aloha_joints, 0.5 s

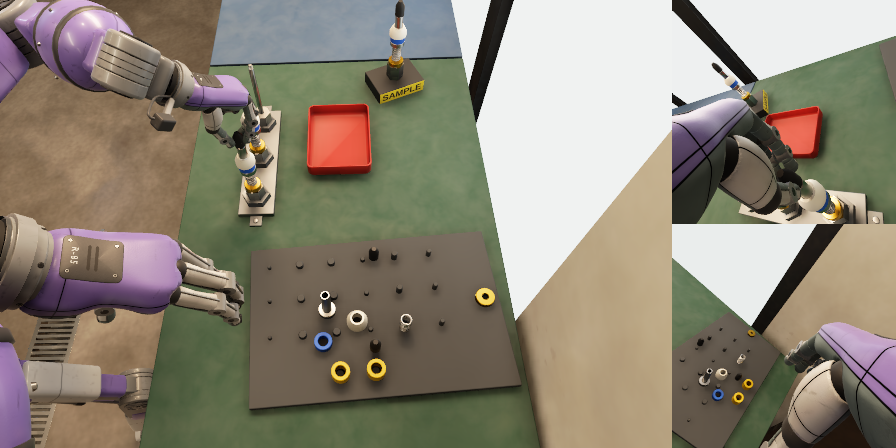R joints 135 30 -65 118 -96 111 -97, 418 -47 381, 0 0 -100, 100 0 0, 96, tips 15 -12 123, 21 106 124, 4 106 125, -13 107 122. L joints 92 75 -56 127 56 -91 70, 468 316 191, 0 0 -100, -91 -40 0, 10, tips 15 -34 124, 24 -59 125, 6 -58 125, -10 -43 56. Torso joints 436. Base. Camera 560 -245 806, 6 51 -86, 98 -17 -4
[1.603, 1.307, -0.979, 2.222, 0.985, -1.586, 1.229, 0.10, 0.015, -0.034, 0.124, 0.024, -0.059, 0.125, 0.006, -0.058, 0.125, -0.010, -0.043, 0.056, 2.362, 0.524, -1.130, 2.053, -1.677, 1.939, -1.689, 1.00, 0.015, -0.012, 0.123, 0.021, 0.106, 0.124, 0.004, 0.106, 0.125, -0.013, 0.107, 0.122, 0.436, 0.000, 0.000, 0.000]

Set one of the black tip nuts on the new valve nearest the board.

[1.518, 1.449, -0.916, 1.974, 1.627, -1.101, -0.070, 0.00, 0.014, -0.045, 0.120, 0.022, -0.054, 0.124, 0.006, -0.054, 0.123, -0.010, -0.043, 0.056, 2.362, 0.523, -1.130, 2.053, -1.677, 1.939, -1.689, 1.00, 0.015, -0.012, 0.123, 0.021, 0.106, 0.124, 0.004, 0.106, 0.125, -0.013, 0.107, 0.122, 0.436, 0.000, 0.000, 0.000]
